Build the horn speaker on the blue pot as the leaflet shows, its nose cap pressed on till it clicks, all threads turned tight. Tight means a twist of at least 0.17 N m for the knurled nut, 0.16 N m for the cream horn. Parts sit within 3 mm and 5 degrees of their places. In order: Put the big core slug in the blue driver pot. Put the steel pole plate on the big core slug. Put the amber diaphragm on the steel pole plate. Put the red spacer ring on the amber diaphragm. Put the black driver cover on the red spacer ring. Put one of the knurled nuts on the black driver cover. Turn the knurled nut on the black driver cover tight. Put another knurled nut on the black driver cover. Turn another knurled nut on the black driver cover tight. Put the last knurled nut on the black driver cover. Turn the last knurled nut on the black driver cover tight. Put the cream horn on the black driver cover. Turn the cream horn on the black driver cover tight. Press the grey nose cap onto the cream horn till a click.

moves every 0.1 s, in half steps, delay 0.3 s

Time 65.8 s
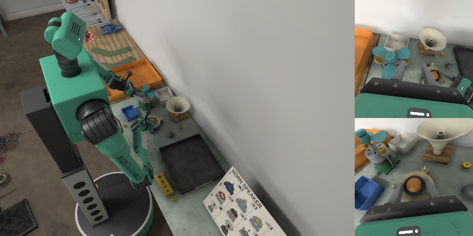C548 R464831544530558575592504460058e462786413 L447797575571566523536494407044e335727609

hold
R503508496501500508500
R503504496502500512500
R503500496506500517500
R503498496506500519500
R503498496504500515500
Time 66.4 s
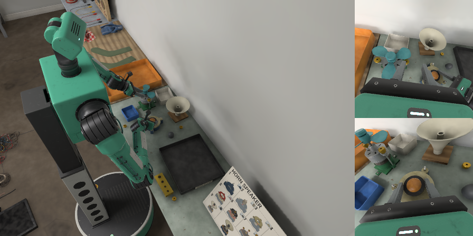C548 R464831544529558576591506460058e462786412 L447797575571566523536494407044e336727609

R503500496503502510500
R502504498
R503508496
R503510496500500502500
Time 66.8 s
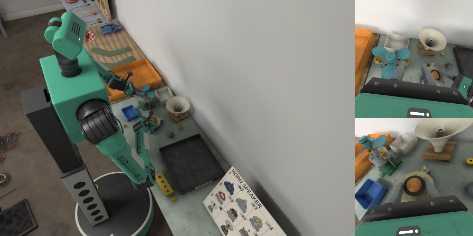C548 R464830544523558578590517460058e464785411 L447797575571566523536494407044e336727609

R504510497
R507510495
R507512495
R507512495497500496500
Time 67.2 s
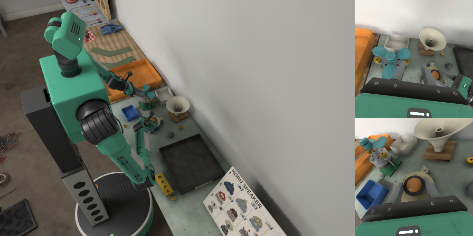C548 R465830544523558578590518460058e464785411 L447797575571566523536494407044e336727609

R507514495493500489500
R504514497490500485500
R504514497490502485500
R504512497493502491500
R503512496
